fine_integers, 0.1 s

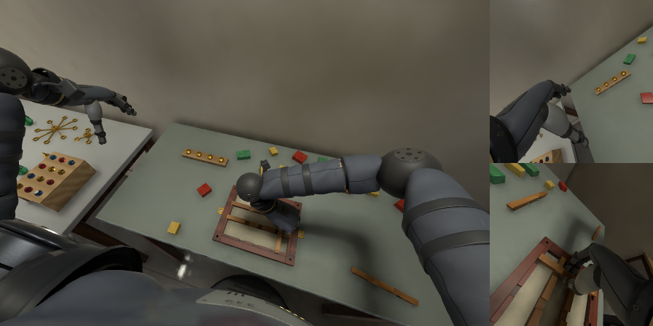R 360 -37 32, -4 -3 -100, 1 -100 3, 9, tips 15 33 124, 24 57 125, 6 57 125, -9 40 64, -19 35 59. L 400 461 289, 0 0 -100, -100 0 0, 96, tips 15 12 123, 21 -106 124, 4 -106 125, -13 -107 122, -28 -104 102. Base. Camera 122 20 634, 58 17 -80, 28 -96 0
36036,-3730,3239,31075,186,-554,905,1500,3305,12425,2407,5734,12465,605,5686,12546,-934,3971,6354,-1944,3541,5910,39973,46089,28943,22203,-22214,-2,9600,1501,1197,12309,2112,-10565,12424,401,-10618,12530,-1256,-10691,12154,-2816,-10436,10223,0,0,0

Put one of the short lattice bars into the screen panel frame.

36127,-3374,2936,30438,165,-545,0,1635,4926,11916,2269,5065,12217,531,4883,12193,-946,3988,6324,-1921,3577,5848,39954,46139,28923,22202,-22213,6,9600,1501,1196,12309,2112,-10565,12424,401,-10618,12530,-1256,-10691,12154,-2816,-10436,10223,-5,0,-4
